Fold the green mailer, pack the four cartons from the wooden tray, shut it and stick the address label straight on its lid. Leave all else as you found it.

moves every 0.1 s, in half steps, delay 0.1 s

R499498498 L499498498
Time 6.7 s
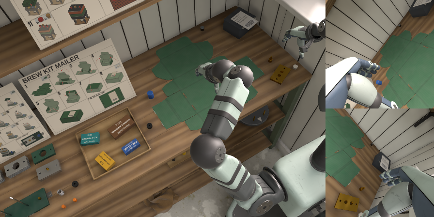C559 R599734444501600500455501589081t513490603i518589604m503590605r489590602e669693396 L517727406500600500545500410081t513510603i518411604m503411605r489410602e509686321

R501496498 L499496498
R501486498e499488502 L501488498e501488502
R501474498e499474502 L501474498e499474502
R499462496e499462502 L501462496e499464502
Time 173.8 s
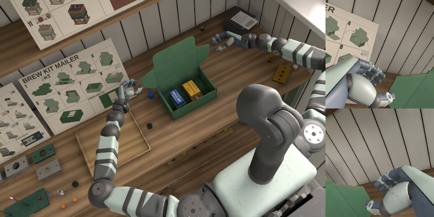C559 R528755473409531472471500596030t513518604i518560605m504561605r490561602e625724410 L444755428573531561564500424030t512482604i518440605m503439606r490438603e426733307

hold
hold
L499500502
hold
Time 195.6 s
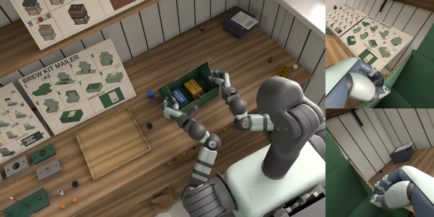C559 R519770444415514551552500585003t511531605i517546606m503546606r490545602e603787392 L475770418494514599600500506002t512469604i518453606m503454605r489456602e494798321

hold
R498500499501500498500 Lt502495499
Li500507497
Lt502496499i500505498
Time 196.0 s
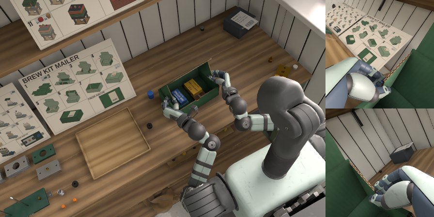C559 R519770444415514552552500585003t511531605i518546606m503545606r490545602e603787392 L475770418495514599600500505003t512469604i517453606m503453606r489456602e493798321

Lt501499500i500502500m500501500
Lt500501500i499500500m500499500
Li499500500r500499500
Rt503507498 Lt500501500i500499500m500499500r500498500
Lt500501500m500499500
Lt500503500i500497500m500497500r500496500
Lt500507500i500491499m500492500r500492500
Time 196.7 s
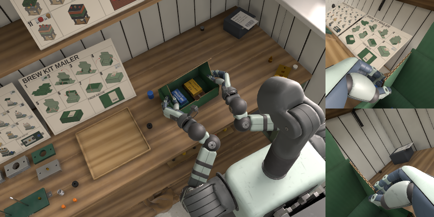C559 R519770444416514552552499585002t512531605i518546606m503545606r490545602e603787392 L476770418495514599600500505007t512471605i518451607m503452606r489454602e493798321

Lt500505500i500491498m500493500r500492500
Lt501503500i500495498m500496500
Li500500499
hold
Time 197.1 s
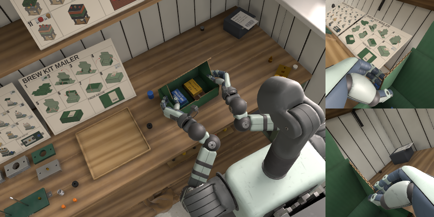C559 R519770445416514552552499585002t513531605i518546606m503545606r490545602e603787392 L476770418495514599600500505020t512476605i518443605m503445606r489446602e493798321

L500498494i500502501
L510498477
R499500496t500507498 L516498459t500502500i500499500m500499499r500498500e522512472
L495484448t500503500i500498500m500498500r500497500e509512464
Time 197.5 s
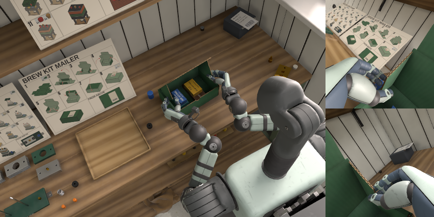C559 R519770445416514552552499585002t513531605i518546606m503545606r490545602e603787392 L477770415495514599600500505019t513476605i518445606m503445606r489445602e494799320

L469468444501502502500t500501500i500499500m500499500r500499500e484506471
L461456463495508505500t500503500i500497500m500496500r500496500e462498487
L465450486490516511500t500501500i500499500m500499500r500499500e448488505
L475444507489524513500t500504500i500496500m500496500r500495500
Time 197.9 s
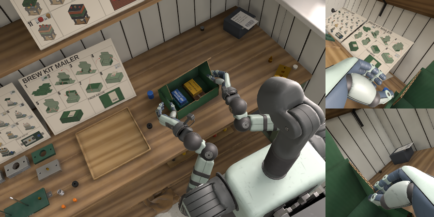C559 R519770444415514552552499585002t513531605i518546606m503545606r490545602e603787392 L472762406499516599600503500024t512479605i518442605m503442605r489442602e492800314

L481444515488526516500t500501500i500499500m501500500r500499500e408466520
L485454514489520513500t500504500i500496500m500496500r500496500e404458513
L490466511492516510500t500505500i500495500m500495500r500495500e413458498
L494472508494514508500i500496500e417456483
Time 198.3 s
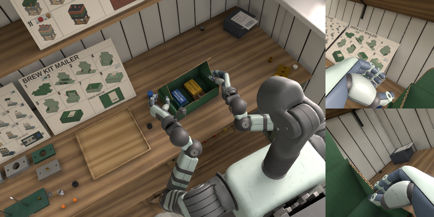C559 R519770444416514552552499585002t513531605i518546606m503545606r490545602e603787392 L468752409514525596598513483030t512481605i518439606m503440605r489439602e474793317

L494472508494512508500e419454467
L495480503493510506500e424450464
Le431444473
Le438438485
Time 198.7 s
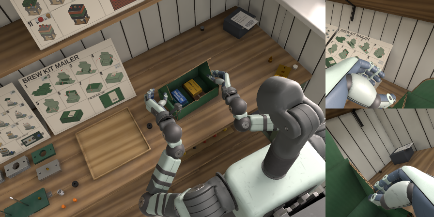C559 R519770444416514552552499585002t513531605i518546606m503545606r490545602e603787392 L466748411519531593595517475037t512485605i518436606m503436605r489435602e456783311

Rt499507498 L503500497e445436494
L501500498500500500500e451438496
Le458438499
Le465440499
